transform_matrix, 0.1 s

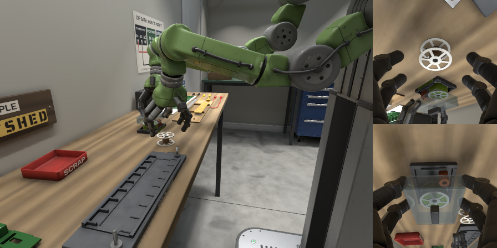R 569 -1 53, -1 33 -94, -100 2 1, 67, tips 18 -42 146, 18 41 146, -18 41 146, -18 -42 146. L 471 154 58, 22 -28 -93, 79 62 0, 83, tips 19 50 146, 18 -50 146, -18 -50 146, -18 49 146. Base. Camera 265 746 267, 22 -93 -31, -97 -23 -1
right matrix: -0.022 -1.000 -0.007 0.569 -0.942 0.018 0.335 -0.001 -0.334 0.013 -0.942 0.053; gripper: 0.067; thumb: 0.018 -0.042 0.146; index: 0.018 0.041 0.146; middle: -0.018 0.041 0.146; ring: -0.018 -0.042 0.146
left matrix: -0.577 0.786 0.222 0.471 0.734 0.618 -0.281 0.154 -0.358 0.001 -0.934 0.058; gripper: 0.083; thumb: 0.019 0.050 0.146; index: 0.018 -0.050 0.146; middle: -0.018 -0.050 0.146; ring: -0.018 0.049 0.146
base: 0.000 0.000 0.000

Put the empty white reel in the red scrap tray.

right matrix: -0.025 -1.000 -0.002 0.569 -0.943 0.023 0.333 0.000 -0.333 0.010 -0.943 0.051; gripper: 0.052; thumb: 0.018 -0.002 0.134; index: 0.018 -0.015 0.123; middle: -0.018 -0.015 0.123; ring: -0.018 0.016 0.121
left matrix: -0.577 0.786 0.222 0.472 0.734 0.618 -0.281 0.152 -0.359 0.001 -0.933 0.053; gripper: 0.081; thumb: 0.019 0.046 0.146; index: 0.018 -0.047 0.146; middle: -0.018 -0.047 0.146; ring: -0.018 0.047 0.146
